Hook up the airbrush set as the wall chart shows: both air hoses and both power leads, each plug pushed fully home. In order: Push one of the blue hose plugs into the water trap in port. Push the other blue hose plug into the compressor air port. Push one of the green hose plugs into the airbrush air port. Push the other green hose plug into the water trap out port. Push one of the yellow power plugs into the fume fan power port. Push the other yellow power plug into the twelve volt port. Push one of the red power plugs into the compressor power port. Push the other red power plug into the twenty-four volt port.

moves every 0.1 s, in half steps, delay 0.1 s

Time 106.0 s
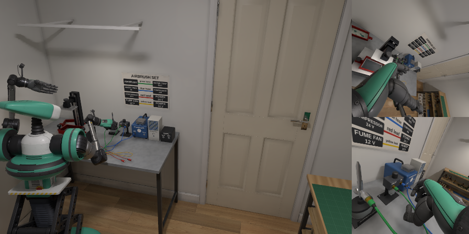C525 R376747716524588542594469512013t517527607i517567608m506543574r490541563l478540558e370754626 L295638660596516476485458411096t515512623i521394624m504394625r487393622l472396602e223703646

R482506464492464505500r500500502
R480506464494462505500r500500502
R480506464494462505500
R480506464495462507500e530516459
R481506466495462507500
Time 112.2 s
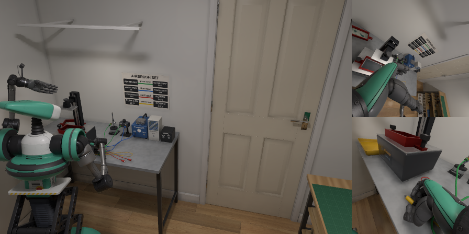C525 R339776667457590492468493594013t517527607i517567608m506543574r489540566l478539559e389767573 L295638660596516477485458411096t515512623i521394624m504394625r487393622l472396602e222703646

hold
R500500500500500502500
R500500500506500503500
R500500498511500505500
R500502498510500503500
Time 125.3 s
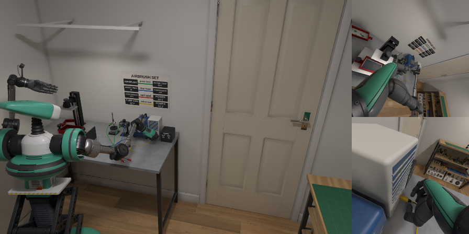C525 R457767711509593536597500476011t516528606i517566608m506543571r490540561l478540556e409738617 L295638660596516477485458411096t515512623i521394624m504394625r487393622l472396602e223703646

R497508506m500501503r500501503
R497506506498500500500r500500502l500500502
Rr500500502
R500498500500500500500l501500501
Rl501499501
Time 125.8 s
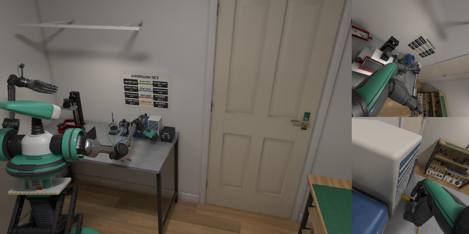C525 R456768712508593536597500476012t517528606i517566608m506544574r490540565l478540559e408738618 L295638660596516477485458411096t515512623i521394624m504394625r487393622l472396602e223703646

Rt500503500i500497500
Rt500505500i500495500
Ri501495500
Ri501495500
Ri501495500
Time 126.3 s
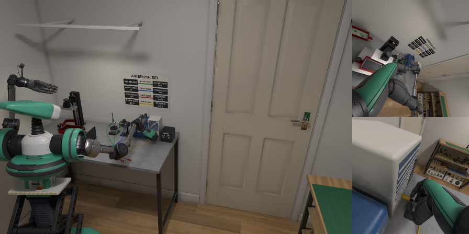C525 R456768712508593536597500476006t517532606i518562608m506544574r490540566l479539559e408738618 L295638660596516477485458411096t515512623i521394624m504394625r487393622l472396602e223703646

Rt500501500i500495500
Rt500502500i500495500
Rt500503500i500500499
Rt500503500
Rt501501499i501496498
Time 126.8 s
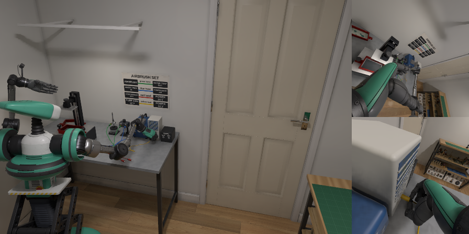C525 R456768712508593536597500476001t517535607i518557608m506544574r490540566l479539559e408738618 L296638660596516477485458411096t515512623i521394624m504394625r487393622l472396602e223703646

Rt501504497i501491497m500500497r500500498l500500498
Rt501505496i502491496r500500497l501500497
Ri501492497m500500497
Rt500506497m500500497r500500497l501501497
Rt500508496i501492496m500500497r500500497
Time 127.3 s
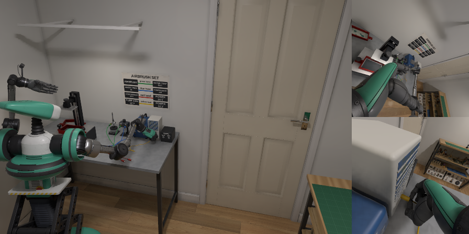C525 R456768711508593536597501476000t518536605i519555607m506544571r490540563l479539557e408738618 L296638659596516477485458411096t515512623i521394624m504394625r487393622l472396602e223703646

R498500500t501509496i502491495m500500497l500500498
Rt501511495i502489494m500500497r500500497l500500498
Rt502513493i503487492m500500497l500500498
R501498506t501514492i502485491m500500497r500501497l500501498
R501498510t501515491i502484490m500500497l500501498
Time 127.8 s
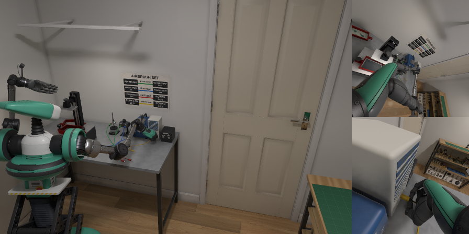C525 R456768711508593536597501476000t518537606i520555608m506544567r490540559l479540553e408738618 L296638659596516477485458411096t515512623i521394624m504394625r487393622l472396602e223703646

R499498512
R499498514m500501498r499501499l500501499
R500498518
R500498520
R500498520r500501499
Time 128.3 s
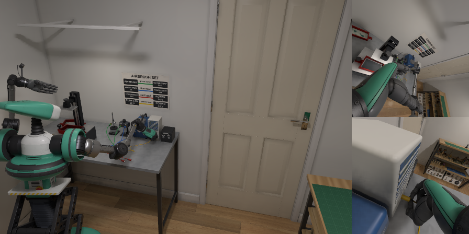C525 R457768712509593536597501475000t516537605i519554607m506545563r490542557l478542551e407737619 L296638659596516476485458411096t515512623i521394624m504394625r487393622l472396602e223703646

hold
hold
hold
R500498522
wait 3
R498498516
R497498508
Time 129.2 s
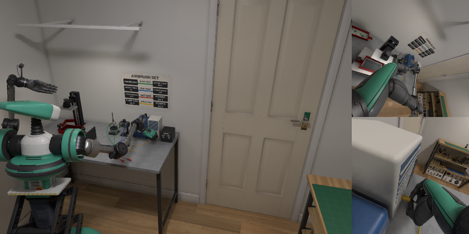C525 R457768712509593536597500475000t516537605i519554607m506545563r490542556l478542551e407737620 L295638658596516477485458410096t515512623i521394624m504394625r487393622l472396602e223703646

R496498500
R495498494
R496498496
R496498498
hold
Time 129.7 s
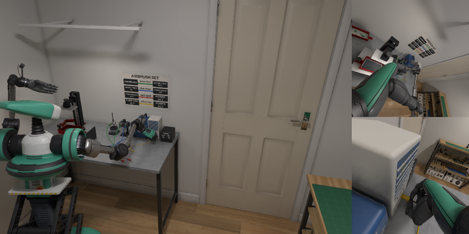C525 R456768712509593536597500476000t518538605i519554607m506545563r490542556l478542551e408738618 L296638660596516477485458411096t515512623i521394624m504394625r487393622l472396602e222703646

hold
Rr500501500
R498498500t501509495i502491494m500499502r500500502l501499501
Rt500499499i500503498m500499506r500499504l501497503
R498494496t499493500i498512500m500497509r500499506l501498507
R494480484500496500500t499491501i498513500m500500509r500499504
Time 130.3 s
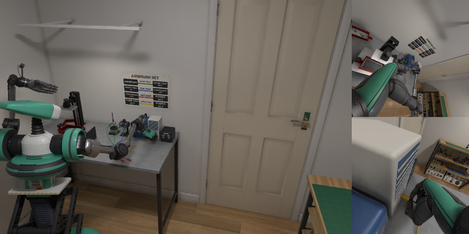C525 R456768711508593536597501476000t518537606i519555607m506544565r490542558l479540552e408738618 L296638660596516477485458411096t515512623i521394624m504394625r487393622l472396602e222703646

R487466471502492500500t499490503i498511501l500500504
R472460458502484502500t500494501i500504500r500500502
R455460454502476502500t500498500r500500502l500500502
R442468457504468502500i500499500e531508429
R434478462504464502500r500500502l500500501
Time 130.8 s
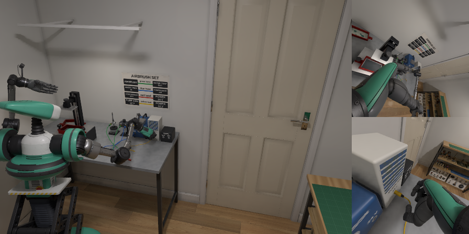C525 R450760704504592538599501487015t517526607i517568607m506544574r490541563l479539559e413740607 L296638660596516476485458411096t515512623i521394624m504394625r487393622l472396602e223703646

R430488467504464502500
R431496470504462502500r500499501
R431498474504462504500r500499501
R431500474504462504500
R431500474504462502500
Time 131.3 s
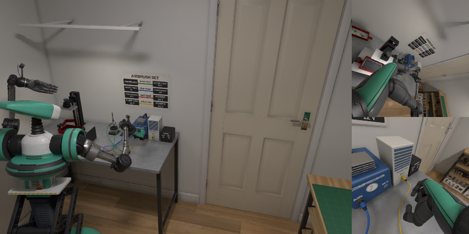C525 R430757696488590541597502523014t517527606i517567608m506544574r490540566l479539560e417744588 L295638660596516476485458411096t515512623i521394624m504394625r487393622l472396602e222703646

R433498474504464502500
R433498476504464502500e500506458
R433498476504462502500e500504460
R433498476504462504500
R435498476504464504500
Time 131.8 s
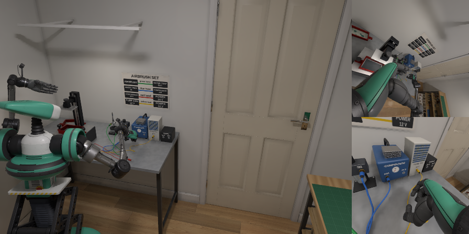C525 R413757690476589539586501551014t517527606i517567608m506544574r490540566l479539560e417745579 L295638660596516476485458411096t515512623i521394624m504394625r487393622l472396602e222703646

R436500478504464502500
R434500478504462502500
R433498476506462501500
R433498476506464501500
R431498476504464504500
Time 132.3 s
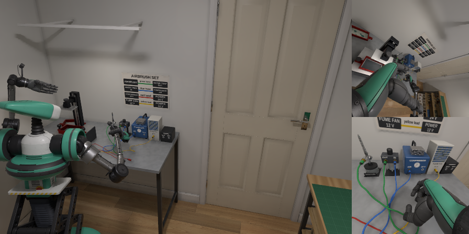C525 R395757684462587532564500577014t517527606i517567608m506544574r490540566l479539560e415748572 L295638660596516477485458411096t515512623i521394624m504394625r487393622l472396602e223703646

R430498479504462504500
R430500479504462502500e503494488
R430500479506462501500e505492489
R429506477504462502500
R430514479504464502500
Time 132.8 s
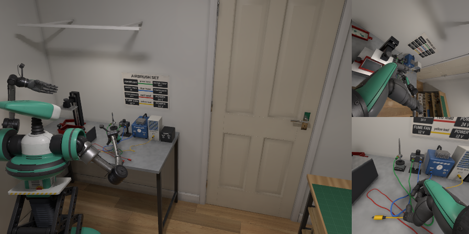C525 R376757678452585521536497593014t517527606i517567608m506544574r490540566l479539560e415747568 L296638660596516477485458411096t515512623i521394624m504394625r487393622l472396602e223702646

R432532482504466504500
R438548486504470504500
R457552490504478502500
R476544496502488500500
R490526499
